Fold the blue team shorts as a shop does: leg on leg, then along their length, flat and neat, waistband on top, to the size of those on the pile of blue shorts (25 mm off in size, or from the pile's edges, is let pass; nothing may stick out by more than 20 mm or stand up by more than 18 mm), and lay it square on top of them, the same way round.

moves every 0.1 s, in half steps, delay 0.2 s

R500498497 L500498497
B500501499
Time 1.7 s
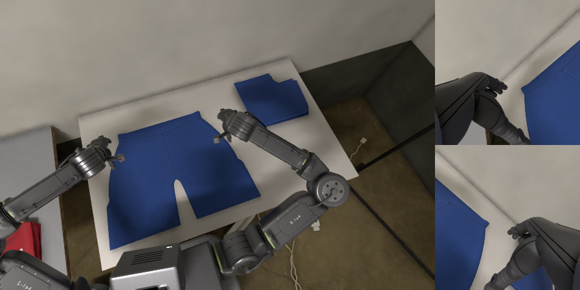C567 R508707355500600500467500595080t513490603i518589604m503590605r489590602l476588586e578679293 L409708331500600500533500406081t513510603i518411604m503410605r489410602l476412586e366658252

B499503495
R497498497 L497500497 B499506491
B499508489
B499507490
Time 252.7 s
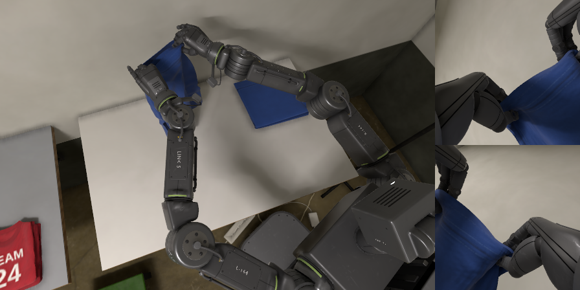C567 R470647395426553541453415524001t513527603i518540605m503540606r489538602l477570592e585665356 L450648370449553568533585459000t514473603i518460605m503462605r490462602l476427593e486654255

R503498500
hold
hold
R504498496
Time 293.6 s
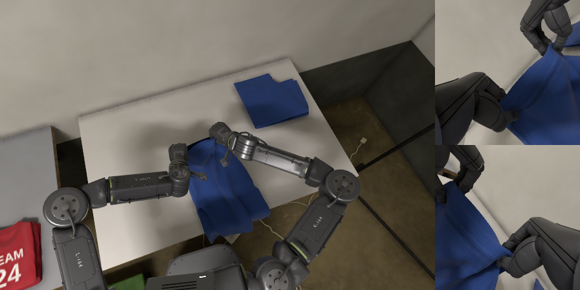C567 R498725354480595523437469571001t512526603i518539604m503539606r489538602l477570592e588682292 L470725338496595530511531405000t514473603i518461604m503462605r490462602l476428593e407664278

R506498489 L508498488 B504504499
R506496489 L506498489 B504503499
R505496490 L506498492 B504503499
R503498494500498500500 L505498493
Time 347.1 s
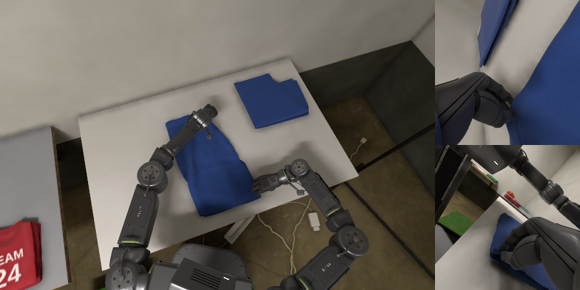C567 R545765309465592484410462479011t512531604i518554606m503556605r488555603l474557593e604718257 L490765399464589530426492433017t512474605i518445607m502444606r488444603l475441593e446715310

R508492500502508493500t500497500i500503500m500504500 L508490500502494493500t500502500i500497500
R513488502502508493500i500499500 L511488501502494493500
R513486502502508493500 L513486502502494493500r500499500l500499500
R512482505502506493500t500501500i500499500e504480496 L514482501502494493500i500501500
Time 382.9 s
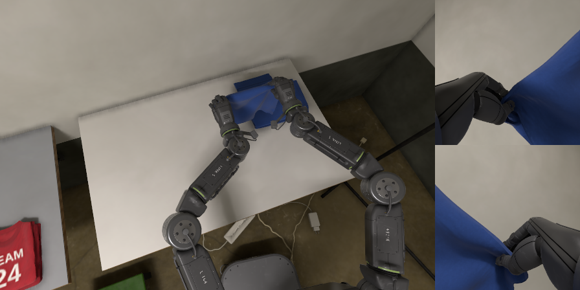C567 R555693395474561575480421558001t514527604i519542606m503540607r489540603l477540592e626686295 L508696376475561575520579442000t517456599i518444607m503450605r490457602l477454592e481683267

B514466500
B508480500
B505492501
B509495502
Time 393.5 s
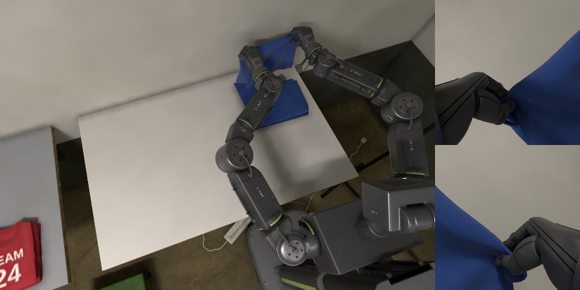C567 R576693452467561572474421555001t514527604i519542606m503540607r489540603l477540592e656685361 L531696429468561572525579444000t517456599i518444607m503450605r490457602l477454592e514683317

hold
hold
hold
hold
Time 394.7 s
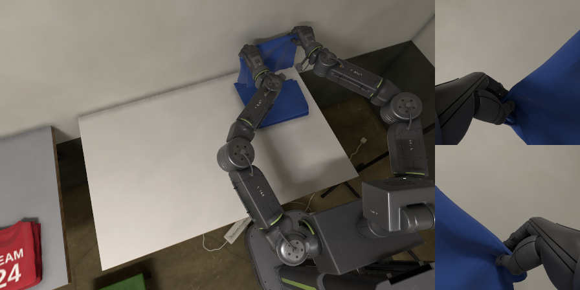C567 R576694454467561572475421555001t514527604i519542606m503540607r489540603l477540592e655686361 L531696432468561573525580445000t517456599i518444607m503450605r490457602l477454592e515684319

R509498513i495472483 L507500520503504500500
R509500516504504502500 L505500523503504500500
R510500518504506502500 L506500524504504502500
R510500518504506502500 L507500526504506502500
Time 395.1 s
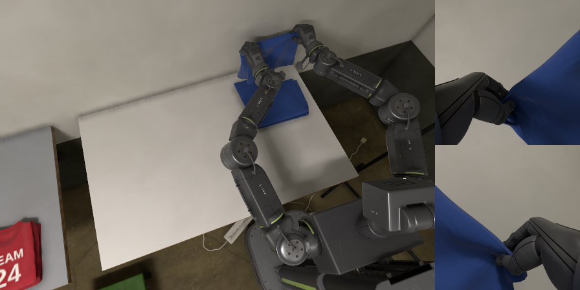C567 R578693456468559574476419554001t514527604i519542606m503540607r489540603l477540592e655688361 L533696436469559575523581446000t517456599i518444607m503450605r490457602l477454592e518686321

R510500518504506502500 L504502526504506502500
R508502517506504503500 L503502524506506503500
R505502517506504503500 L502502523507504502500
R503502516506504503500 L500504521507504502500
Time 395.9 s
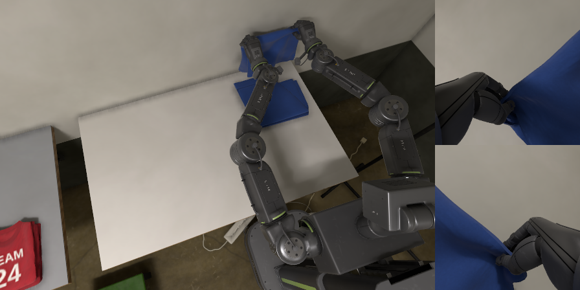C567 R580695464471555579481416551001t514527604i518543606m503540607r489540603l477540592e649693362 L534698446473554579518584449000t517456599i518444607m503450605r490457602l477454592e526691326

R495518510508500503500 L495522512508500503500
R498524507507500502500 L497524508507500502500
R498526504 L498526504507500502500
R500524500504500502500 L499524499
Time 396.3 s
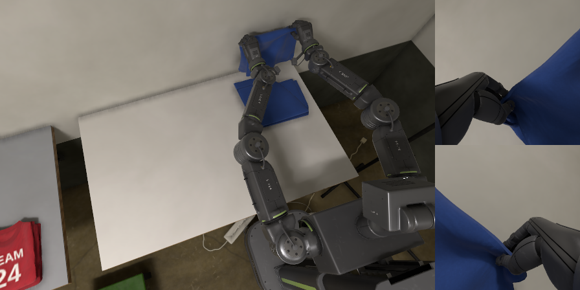C567 R579697467471550581483414548001t514527604i518543606m503540607r489540603l477540592e644698362 L532701449472551582516586452000t517456599i518444607m503450605r490457602l477454592e529696328

R499522496 L499524496
R500520494 L500522494e510512505
R502520493 L500520494
R503516494 L500518494
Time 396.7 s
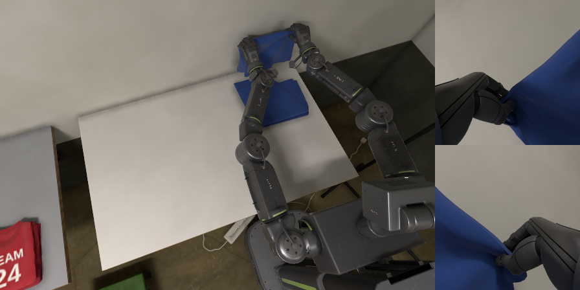C567 R579702469470548582484412545001t514527604i518543606m503540607r489540603l477540592e642702362 L532705450472548583515588455000t517456599i518444607m503450605r490457602l477454592e531700329

R503516494 L500516494
R502514496 L502514496
R500510494 L502512496
R500506494500500500500 L500508494
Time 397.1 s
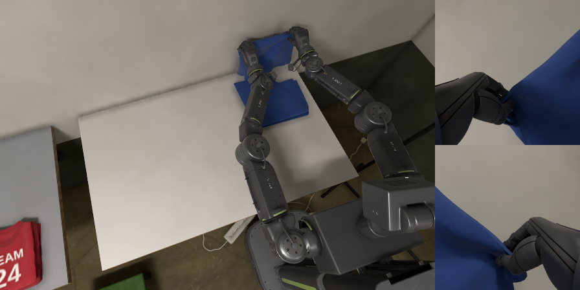C567 R579706469470548582484412545001t514527604i518543606m503540607r489540603l477540592e643705362 L532709450472548583515588455000t517456599i518444607m503450605r490457602l477454592e531701329

R502504493 L500506494500500500500
R502504493
L500502494
hold
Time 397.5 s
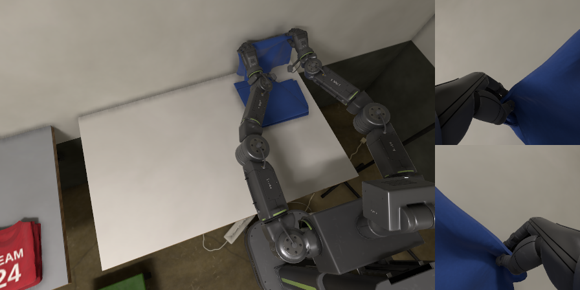C567 R579709469470548582484412546001t514527604i518543606m503540607r489540603l477540592e642706362 L532712450472548583516588455000t517456599i518444607m503450605r490457602l477454592e531702329

hold
hold
hold
hold
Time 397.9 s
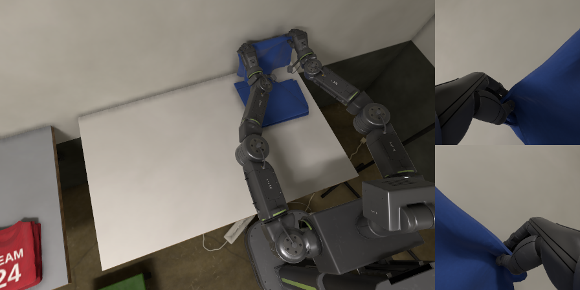C567 R579709469470548582484412546001t514527604i518543606m503540607r489540603l477540592e643706362 L532712450472548583515588454000t517456599i518444607m503450605r490457602l477454592e531703329

R502496493 L500496494
L500496492
hold
R502496493
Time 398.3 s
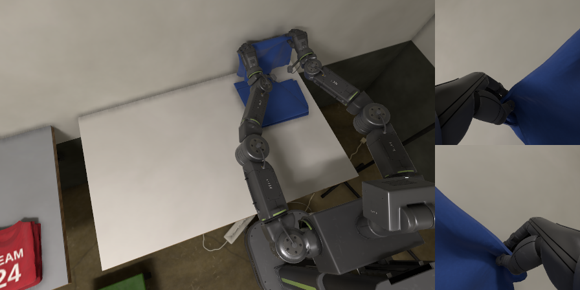C567 R579709469470548582484413546001t514527604i518543606m503540607r489540603l477540592e643706363 L532712450472548583515588454000t517456599i518444607m503450605r490457602l477454592e531703329

L499496496
hold
hold
hold
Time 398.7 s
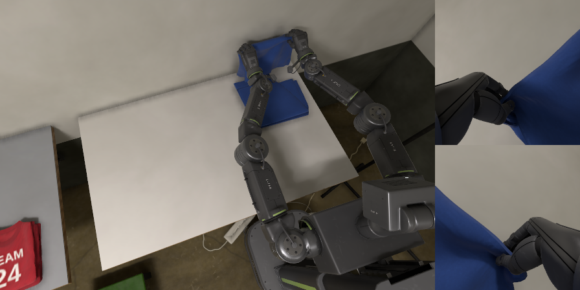C567 R579709468470548582484412546001t514527604i518543606m503540607r489540603l477540592e643706363 L532712450472548583516588454000t517456599i518444607m503450605r490457602l477454592e530702329

hold
hold
hold
hold
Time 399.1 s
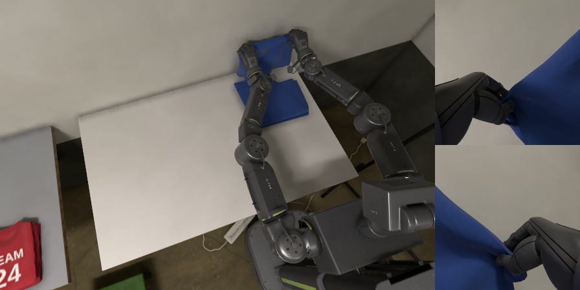C567 R579709468470548582484412546001t514527604i518543606m503540607r489540603l477540592e643706363 L532712450472548583516588454000t517456599i518444607m503450605r490457602l477454592e530702329

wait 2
L500498494
R502500493 L500500494500500500500
R502504490500500500500 L500504492
R503508489 L502508490
R504510486497500500500 L502512487497500500500
R504512483 L504514486
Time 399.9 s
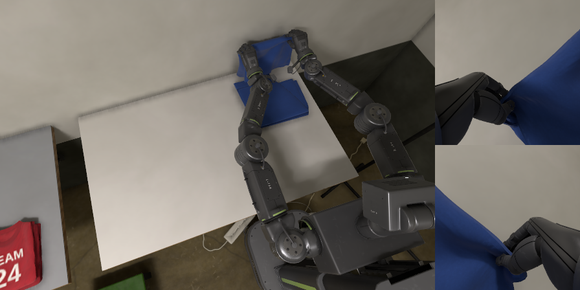C567 R579710468470548582484413546001t514527604i518543606m503540607r489540603l477540592e644707363 L532713450472548583515587454000t517456599i518444607m503450605r490457602l477454592e530703329

R507512481497500500500e518496502 L505514482496500498500
R507512478496500498500 L508514476496500498500
R510510472496500498500 L509512471496498498500
R512510468494500497500 L510510467494500497500e478486490
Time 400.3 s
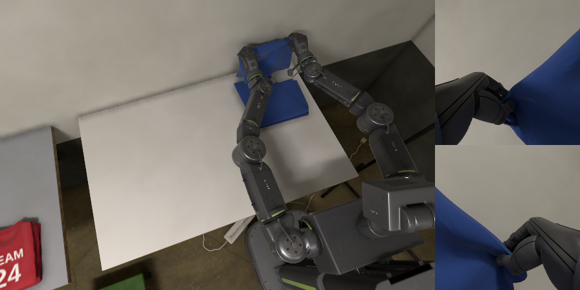C567 R580712466470550581484413547001t514527604i518543606m503540607r489540603l477540592e647707363 L533715448472550582516587453000t517456599i518444607m503450605r490457602l477454592e528703328

R512510465494500497500 L510510467493500498500e479488492
R512510465493500498500 L512510465493500498500e479486489
R510510467493500498500 L510510464493500498500e478494490
R510510467493500498500 L512510465493500498500
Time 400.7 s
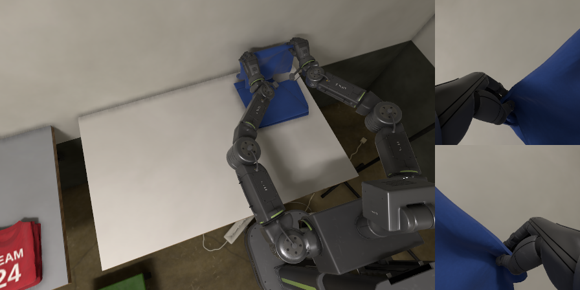C567 R581715461471553580482415550001t514527604i518543606m503540607r489540603l477540592e654705363 L535718443473553580517585450000t517456599i518444607m503450605r490457602l477454592e523701326

R510510467494498497500 L510510467494500497500
R510510467494498497500 L510510467494500497500
R512510468493500498500 L510510467494500497500
R510510467 L510510467494500500500
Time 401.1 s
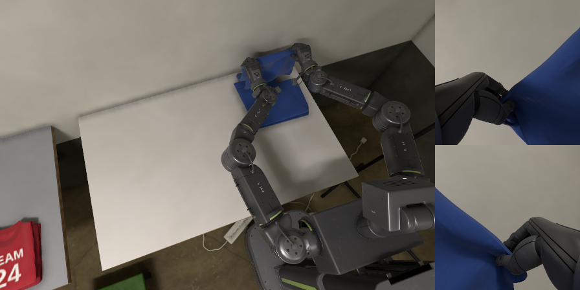C567 R583717455472557578481418553001t514527604i518542606m503540607r489540603l477540592e660704363 L537720437473557578518582446000t517456599i518444607m503450605r490457602l477454592e518699324

R512512468496500498500e521494497 L509512468494500500500
R510512469496500498500 L509512468494500500500
R510512469493500498500 L510514469494500497500
R510516469493500498500 L510514469494500497500
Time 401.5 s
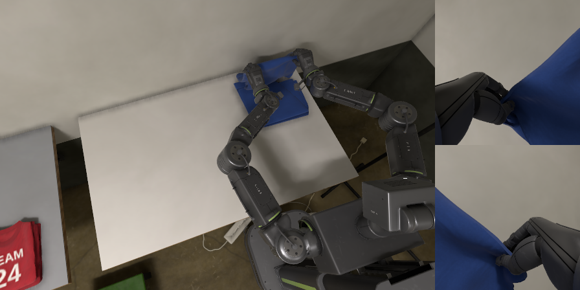C567 R585720450473559576480420556001t514527604i518542606m503540607r489540603l477540592e665704363 L538723432474560576519580444000t517456599i518444607m503450605r490457602l477454592e514699322

R510516469493500498500 L510516469494500497500e492496494
R509516471494500497500 L509516468493500498500
R510516472494500497500 L509516471
R508516474496500498500 L508514474494500500500
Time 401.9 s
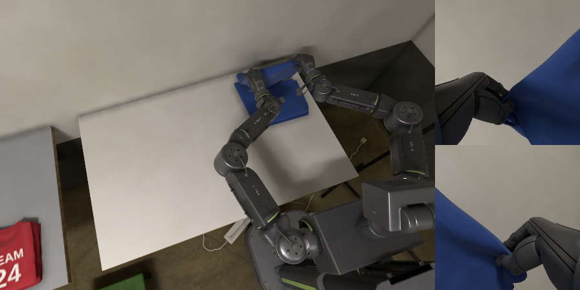C567 R587723445473563573479422559001t514527604i518542606m503540607r489540603l477540592e669703362 L540726426475563574520578441000t517456599i518444607m503450605r490457602l477454592e512698320

R507514475496500498500 L507514478496498498500
R505512479496500498500 L505512479496498498500
R505510485 L505508482496500498500
R504508486497500500500 L504506486
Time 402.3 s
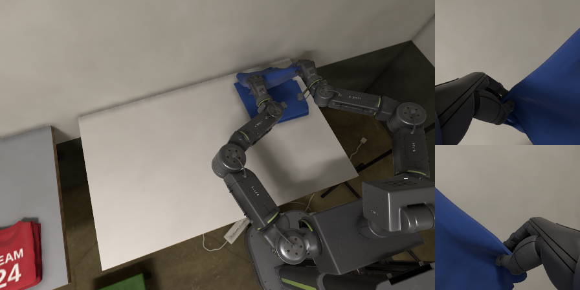C567 R589726440474565571478424561001t514527604i518542606m503540607r489540603l477540592e673703361 L542729422475565572521576438000t517456599i518444607m503450605r490457602l477454592e510698319

R503504489497500500500 L502504490
R502502493 L502502493
R502500496
hold
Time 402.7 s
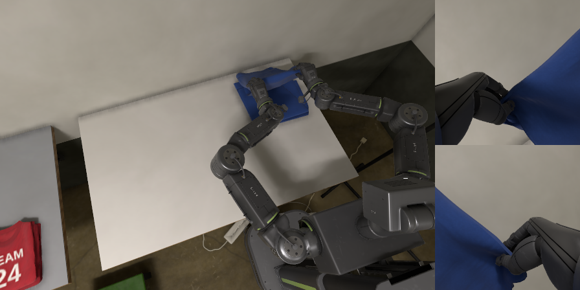C567 R589728438475567570478425563001t514527604i518542606m503540607r489540603l477540592e674704361 L543731419476567570521575437000t517456599i518444607m503450605r490457602l477454592e509698318

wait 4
R499498499 L499500499
hold
R499498499
hold
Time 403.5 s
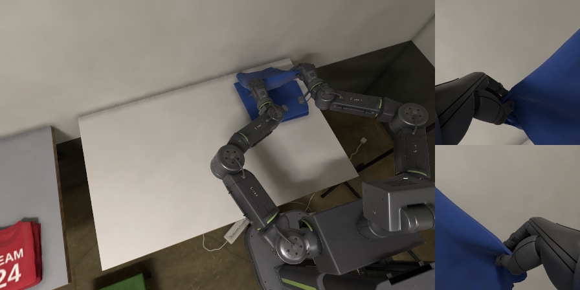C567 R589728438475567570477426563001t514527604i518542606m503540607r489540603l477540592e674704361 L543731419476567570521574437000t517456599i518444607m503450605r490457602l477454592e509699318

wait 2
L502498496
R502500496 L500500494
R503502492 L502502490499500499500
R503506489e500498500 L503504489
R502506487497500500500 L505506488
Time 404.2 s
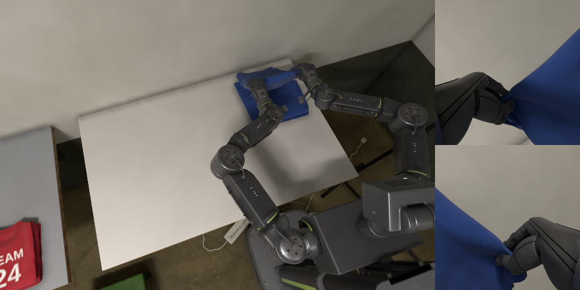C567 R589729438475567570477426563001t514527604i518542606m503540607r489540603l477540592e674704361 L543731419476567570521574437000t517456599i518444607m503450605r490457602l477454592e509699318

R503506489 L502506487
R505506488 L502506487497500500500
R504506486 L502506487
R504508486499500499500 L504506486
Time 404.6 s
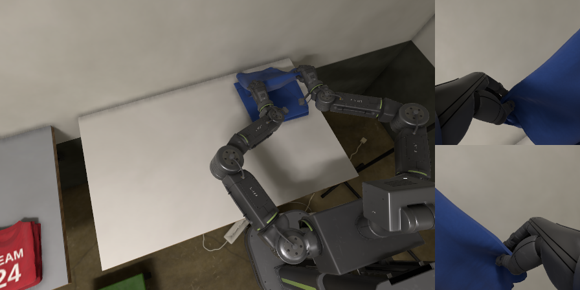C567 R590730436475568569477427564001t514527604i518542606m503540607r489540603l477540592e675703361 L543733417476567570522574436000t517456599i518444607m503450605r490457602l477454592e509699318

R502508487 L502508487
R503508489 L503508489499498499500e503496500
R503506489 L503506489e506496503
R505506488 L505504488e501502501
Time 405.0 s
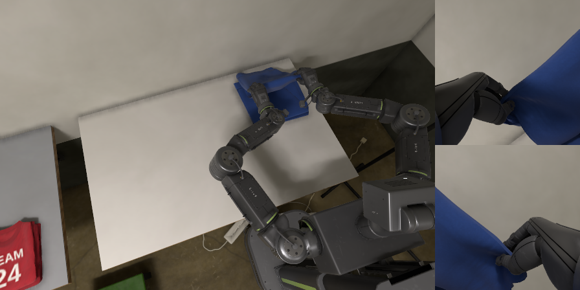C567 R591732434475568569477427564001t514527604i518542606m503540607r489540603l477540592e676704360 L544735415476568569522573435000t517456599i518444607m503450605r490457602l477454592e508700318

R505506488497500500500 L504506486499500499500e496506498
R502508487 L502508487e496506498
R502506487 L502508487497500500500e500502500
R503506489 L503506489
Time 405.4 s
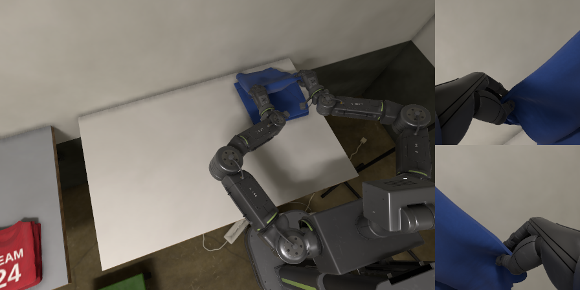C567 R591734433475569568477428565001t514527604i518542606m503540607r489540603l477540592e677705360 L545736414477569568523572435000t517456599i518444607m503450605r490457602l477454592e508700317

R503508489 L505506488
R503506489499500499500 L505506488
R502508487 L502508487499500499500
R502508487 L502508487
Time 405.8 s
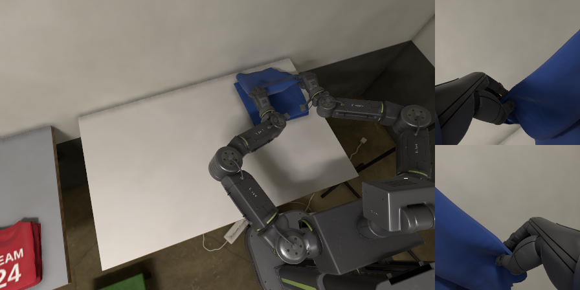C567 R592735431476569568477428565001t514527604i518542606m503540607r489540603l477540592e678706360 L545738412477570568522572434000t517456599i518444607m503450605r490457602l477454592e508700317

R503508489 L502506487
R503506489 L503506489
R505506488497500500500 L503506489497500500500
R503506489 L502508487
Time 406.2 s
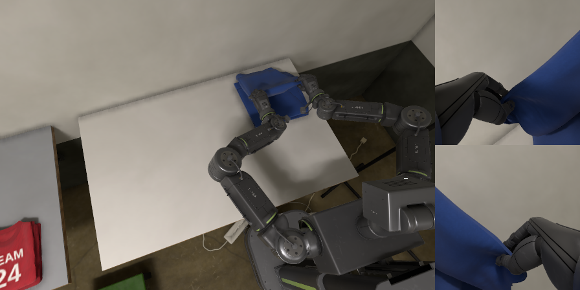C567 R592737429476570567476429566001t514527604i518542606m503540607r489540603l477540592e679706360 L546739410477570567523571433000t517456599i518444607m503450605r490457602l477454592e507701317

R503508489 L504508486
R502508487 L504508486
R502508487 L503508489
R502508487499500499500 L502508487
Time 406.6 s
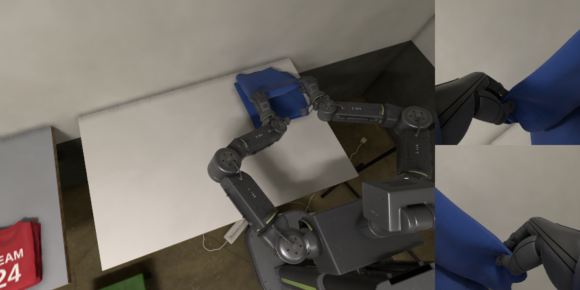C567 R593739428476571566476429567001t514527604i518542606m503540607r489540603l477540592e680707359 L547741409477571566523570432000t517456599i518444607m503450605r490457602l477454592e507701317

R503508489 L502508487499500499500
R503508489 L502508487
R503508489 L503506489
R503508489499500501500e500500500 L503506489
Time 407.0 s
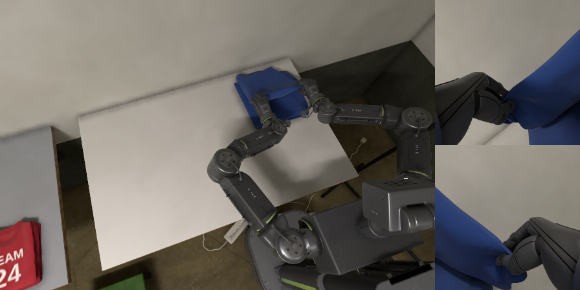C567 R594741426477571566476430567001t514527604i518542606m503540607r489540603l477540592e680708359 L547743407478572566523570432000t517456599i518444607m503450605r490457602l477454592e506703316

R503508489497500500500 L503508489
R503506489 L502508487497500500500
R503508489 L502508487
R503508489 L503508489
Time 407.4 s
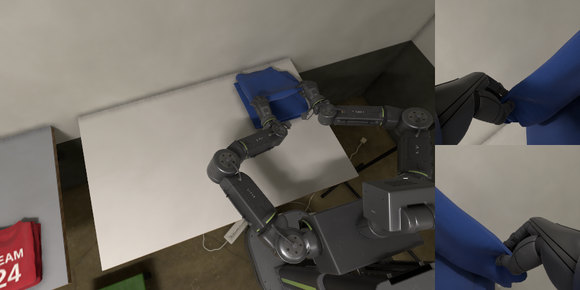C567 R594742424477572565476431568001t514527604i518542606m503540607r489540603l477540592e681708359 L548745405478572566523569432000t517456599i518444607m503450605r490457602l477454592e506703316

R503508489 L503508489e501502501
R503508489e499502501 L503508489e503500503
R502508487499500499500e500502500 L503508489
R502508487 L503508489499498499500
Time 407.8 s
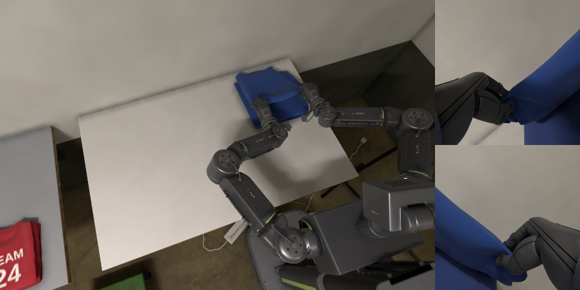C567 R595744423477572565476431568001t514527604i518542606m503540607r489540603l477540592e682709358 L548747404478573565523569431000t517456599i518444607m503450605r490457602l477454592e506704316

R503506489 L503508489
R503508489 L502508487
R503508489499500501500 L502508487
R501508489 L502508487
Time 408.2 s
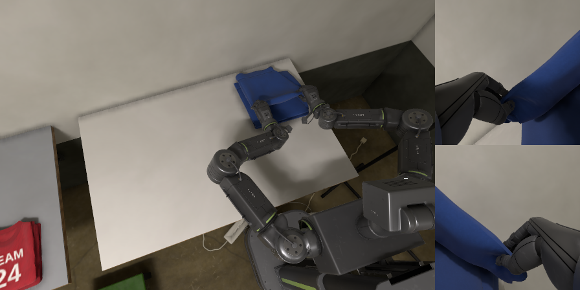C567 R595746421477573565475431568001t514527604i518542606m503540607r489540603l477540592e682709358 L549748402478573564524568431000t517456599i518444607m503450605r490457602l477454592e506704316

R502508490 L503508489
R503510489499500499500 L502508490497500500500
R503510489 L502508490
R503508489 L503508489
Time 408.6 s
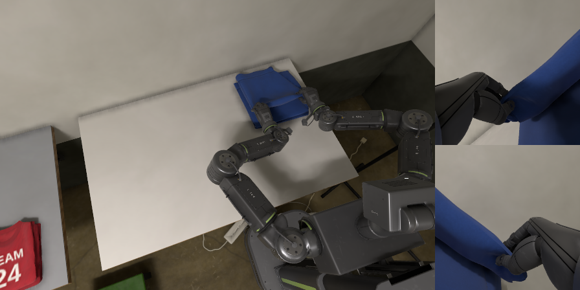C567 R596748420477573564475432569001t514527604i518542606m503540607r489540603l477540592e683710358 L550750400478573564524568431000t517456599i518444607m503450605r490457602l477454592e506706316

R503508489 L503508489
R503508489 L503510489
R503508489 L503510489
R502508490497500500500 L503510489
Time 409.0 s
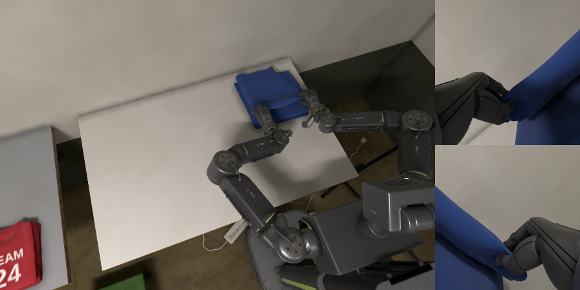C567 R597750418477574564475432569001t514527604i518542606m503540607r489540603l477540592e683712358 L550752399478574563524567430000t517456599i518444607m503450605r489457603l477454592e506707316

R502510490i495473483 L503508489
R502510490 L502508490499500499500
R502508490 L502506490
R503504492 L500506492
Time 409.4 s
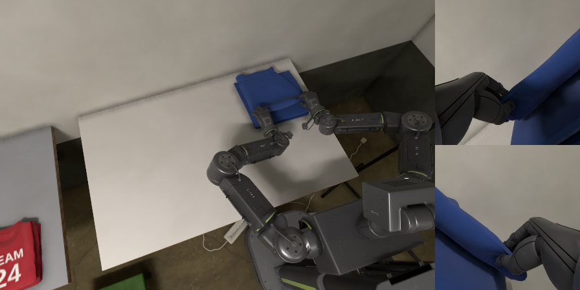C567 R597752417477574563475433570001t514527604i518542606m503540607r489540603l477540592e684713357 L551754397478574563524567430000t517456599i518444607m503450605r489456603l477454592e506708316

R502502493 Ll500501500
hold
hold
hold
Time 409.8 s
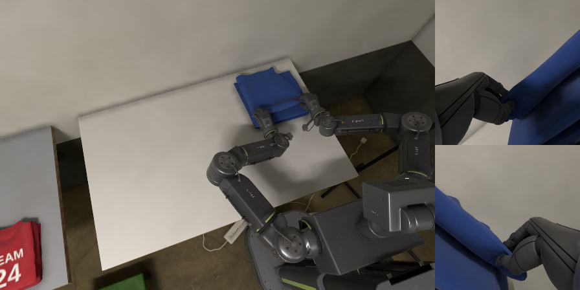C567 R597753416477574563475433570001t514527604i518542606m503540607r489540603l477540592e684713357 L551755397479575563524566429000t517456599i518444607m503450606r489456603l477455592e506709316

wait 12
R502498496 L500500494
R500500494 L500500492
R500502492 L499502490499500501500
R501502489499498499500 L501502489497500500500e501494501
R501504489 L501502486e500494500
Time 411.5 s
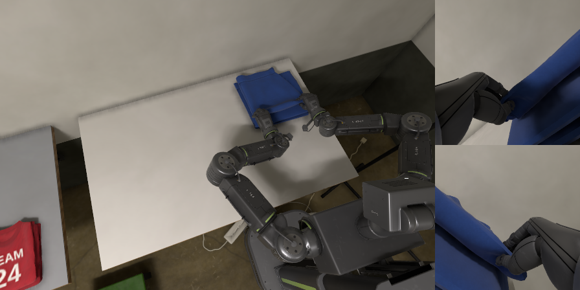C567 R597753415477574563475433570001t514527604i518542605m503540607r489540603l477540592e684713357 L551756396479575563524566429000t517456599i518444607m503450606r489456603l477455592e506709316

R501504486 L501502486497502500500e500492500
R501504486497498500500 L499502484497502500500e499486501
R501502486 L499502484e507476505
R501502486 L501502483496500498500e507474505
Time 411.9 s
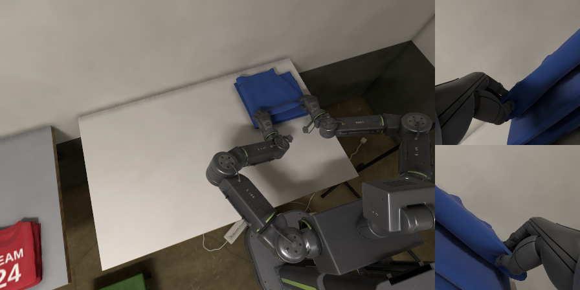C567 R597754414477575562474434570001t514527604i518542605m503540607r489540603l477540592e685714357 L551756394479576562524565428000t517456599i518444607m503450606r489456603l477455592e505708316

R501504486e499496501 L501502486496500498500e501480501
R499504487499498499500e499496501 L501502486496502498500e499490499
R499502487 L501502486496502498500e499492499
R499502487 L499502484e497500497
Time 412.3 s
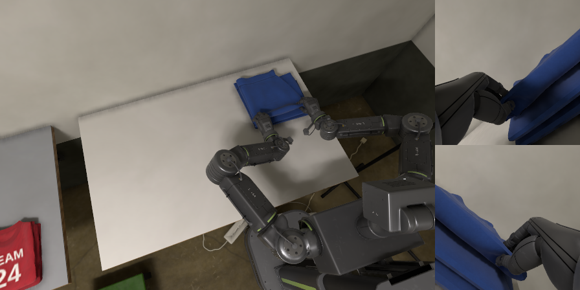C567 R598755412477576561473434571001t514527604i518542605m503540607r489540603l477540592e685714357 L551757392480577560524564427000t517456599i518444607m503450606r489456603l477455592e506704316

R501502489499500499500 L501502486e493500495
R500500492 L501500489497500500500
R500498494
L500498494
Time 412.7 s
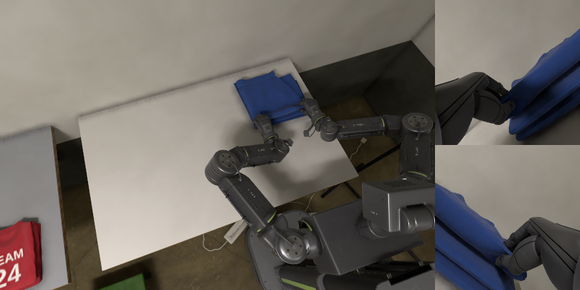C567 R597756410477576560472435571001t514527604i518542605m503540607r489540603l477540592e686714357 L551758390481578559523562425000t517456599i518444607m503450606r489456603l477455592e505703315

hold
R500500497
L500500497
hold
R500498497
hold
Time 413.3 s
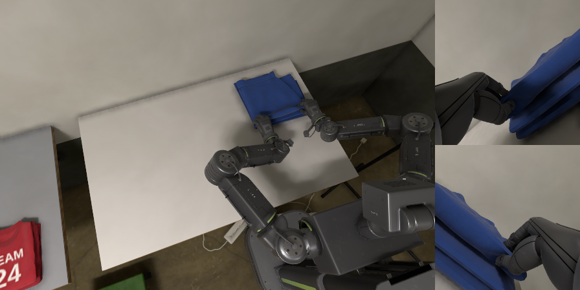C567 R598756409477576560472435571001t514527604i518542605m503540607r489540603l477540592e686714357 L551758389481579559523562425000t517456599i518444607m503450606r489456603l477455592e505703315

R500496497499500501500t505541476i496477487m502488492r500501500l499502500 L500498497501502499500t501478485i499529487m501511494r500498500l500498500
R500494497t502523490i499494496m501503498r499510501l497511501 L500496497t498497498i500514495m501501498r500491500l499493501
R500492497t499497499i500514500m500519500r499518501l498521501 L499496496t496521505i500497498m500489499r500481500l500481500
R502490496500498500500t499487500i500520500m500519500r500522499l500522500 L500494494500502500500t495530506i500491499m500486500r500484500l499481500
R503488492t499483501i499521499m500516499r501517499l501515499 L500492492499502499500t495532505i500490499m500486500r500491499l501485499
R503488489497498500500t499484500i498515499m500511498r501509498l501507499 L503492489496502498500t497521501m500492500r500493499l501492499
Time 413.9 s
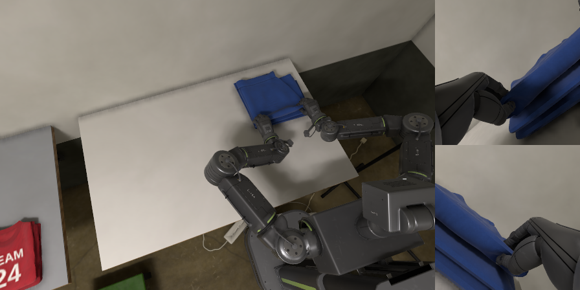C567 R598756409477577560472436571005t514529604i519546606m503547606r488548604l475549593e686713356 L552758389482579559523562425003t517460600i518443606m503447605r489448603l476448593e504703315

R504488483493498498500t500495500i499505500m500505499l501504499 L504492486496502498500t499507500i500497500m500497500
R505488482492498497500 L505492482493502498500t500499500
R507488478490498495500t500502500i500498500 L505492479490502498500i500501500m500501500
R507486475488498495500 L507492475486502496500
